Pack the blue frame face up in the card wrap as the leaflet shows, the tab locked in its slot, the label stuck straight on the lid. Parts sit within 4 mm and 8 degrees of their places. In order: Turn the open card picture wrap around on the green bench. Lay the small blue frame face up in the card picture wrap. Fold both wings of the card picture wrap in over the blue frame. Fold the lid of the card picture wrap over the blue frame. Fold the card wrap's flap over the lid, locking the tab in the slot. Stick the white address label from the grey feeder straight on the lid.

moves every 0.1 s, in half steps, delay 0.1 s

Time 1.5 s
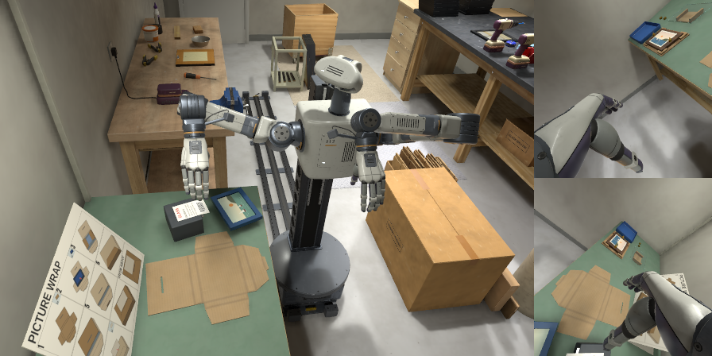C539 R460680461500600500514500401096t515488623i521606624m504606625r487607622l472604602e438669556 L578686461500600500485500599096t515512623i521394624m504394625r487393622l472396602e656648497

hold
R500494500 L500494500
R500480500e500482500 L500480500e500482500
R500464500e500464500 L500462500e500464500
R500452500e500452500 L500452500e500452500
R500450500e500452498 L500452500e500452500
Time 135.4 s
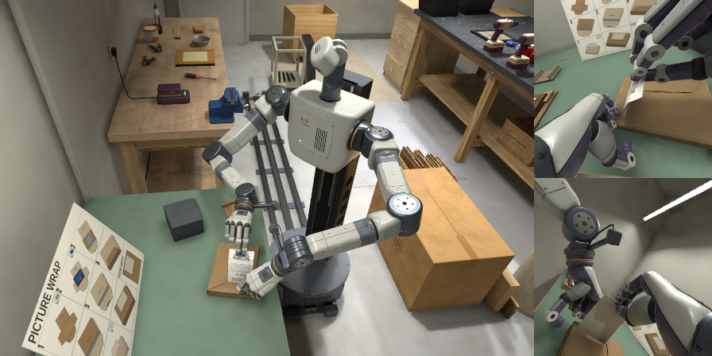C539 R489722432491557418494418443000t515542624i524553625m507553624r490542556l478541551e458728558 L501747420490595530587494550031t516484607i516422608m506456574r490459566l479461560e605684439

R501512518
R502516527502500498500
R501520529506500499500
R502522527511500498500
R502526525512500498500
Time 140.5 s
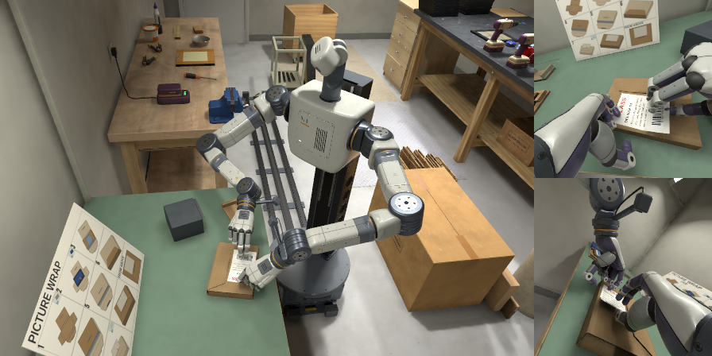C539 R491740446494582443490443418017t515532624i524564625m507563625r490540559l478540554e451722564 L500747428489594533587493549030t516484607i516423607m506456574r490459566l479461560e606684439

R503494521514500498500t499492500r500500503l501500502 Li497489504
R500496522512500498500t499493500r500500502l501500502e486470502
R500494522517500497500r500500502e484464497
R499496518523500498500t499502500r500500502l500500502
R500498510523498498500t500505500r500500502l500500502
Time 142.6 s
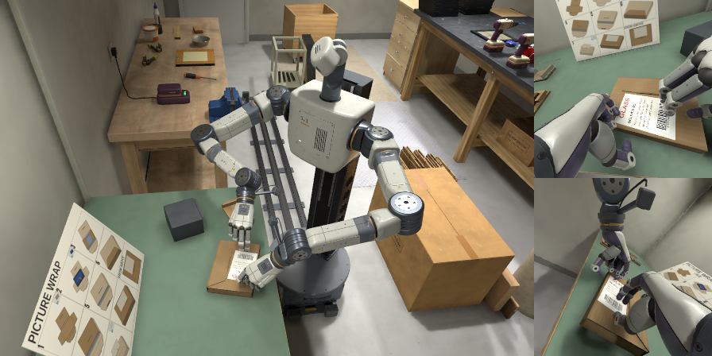C539 R491739453497594465491465407021t515529624i524565625m507564625r490540566l478539559e446708560 L500747428489594533587493550031t516484607i516421607m506456574r490459566l479461560e606684439

R491492470535480494500 L503524505507500497500i498495503
R488496464535480496500
R488504460533482497500
R487514453531482497500
R488522451531484497500 Li498496504
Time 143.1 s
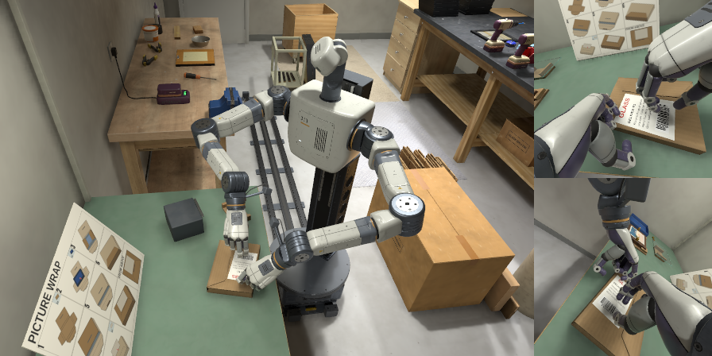C539 R489738446505600495507495400021t515529624i524565625m507564625r490540566l478539559e450694548 L500747428487593535586493550031t516484607i516420607m506456574r490459566l479461560e607685439

R492530464525490498500
R497532481514496500500
R502524512508502503500 Li498496504
R506512537503504507500t500500501e478494521
R509510554503506507500m500501501e466490535 Li498497504
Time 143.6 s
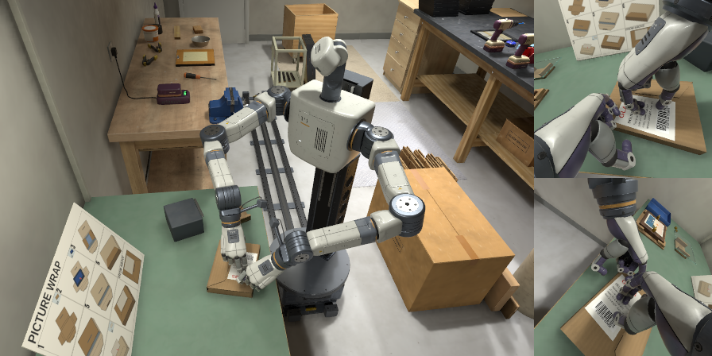C539 R489743441506599513514512402020t515529624i524564625m507564624r490540566l478539559e459694537 L500747428487593535586494550031t516484607i516421607m506456574r490459566l479461560e606685439

R511512557503506505500
R511512555503504505500
R510512552501504504500i500499501
R504512535
R499512516
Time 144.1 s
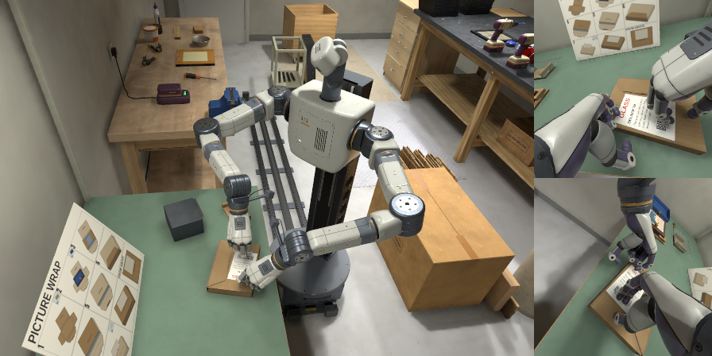C539 R492743454501599512510512401021t515529625i524565625m507565625r490540566l478539559e451692546 L500747428487593535586494550031t516484607i516421608m506456574r490459566l479461560e606685439

Ri500499500
Li498498503
R498512502504500501500 Li499498503
Ri500499499
hold
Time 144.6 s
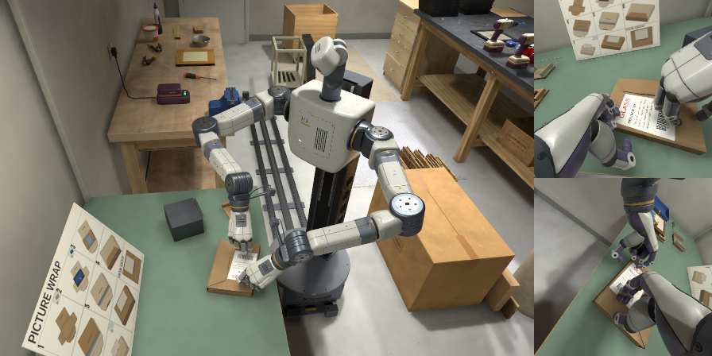C539 R492743456501599513509513401021t515529625i524564626m507565625r490540566l478539559e450692547 L500747428487593535586494550031t516484607i516421608m506456574r490459566l479461560e606685439

R497504504500500500500 L503516505501502494500
R497490504496500501500 L504498503497502493500
R495474503494500501500 L506482501495504493500e500478498
R495462505491500503500i500501500 L508468499493502495500i499499501e502468500
R488452514486500500500e479476527 L520450501488500496500i500501499e520466501
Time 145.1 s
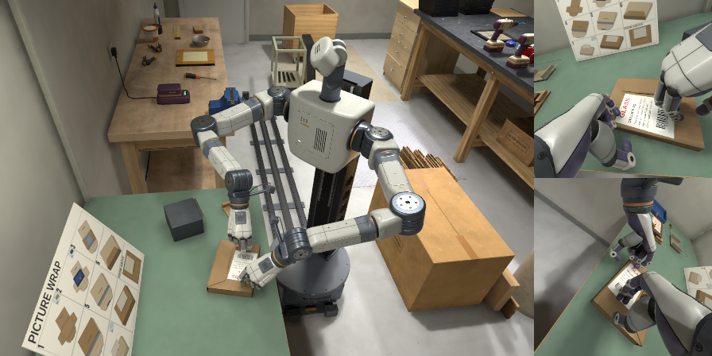C539 R491740456500599510509510401020t515529625i524563625m507565625r490540566l478539559e449691548 L500745428490594532587493549032t516484607i515419611m506456574r490459566l479461560e607683439

R474438524480500499500e467478553 L543438509482498497500i500502497e548460506
R458434534478498498500e460480569 L564436517480496501500
R451444539480498499500 L579446523481492503500i500501498
R445454540484496497500 L587460526483488503500
R445462540486496498500 L589470529485488504500
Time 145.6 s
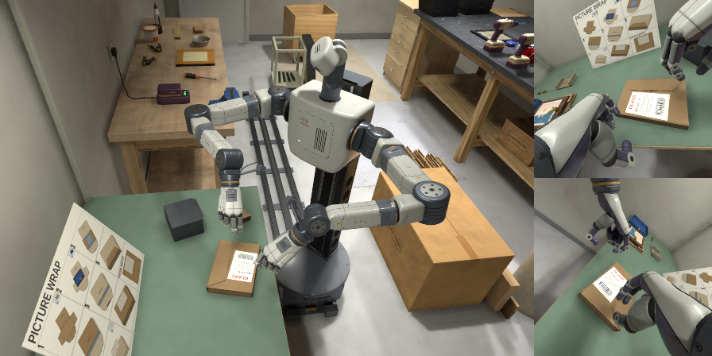C539 R482725463501600493510493401021t515529625i524564625m507565625r490540566l478539559e441686561 L515731431488598517585501553031t516484607i516421607m506456574r490459566l479461560e621674441

R443468541486496498500 L592478531487488504500
R443470541486496498500 L594482532487488504500
R456478533490496498500 L575488526489490502500
R479490517 L536494514496494501500
L508500501
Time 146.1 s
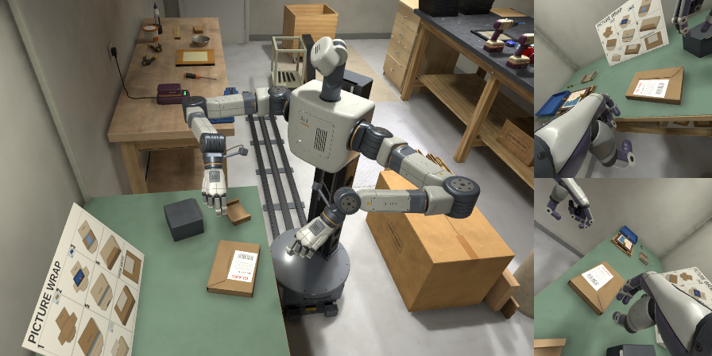C539 R470717472502598482513482403021t515529625i524564625m507565625r490540566l478539559e435687579 L536725438483599504578511561031t516484607i516421607m506456574r490459566l479461560e645676449

R497504495
hold
hold
hold
hold
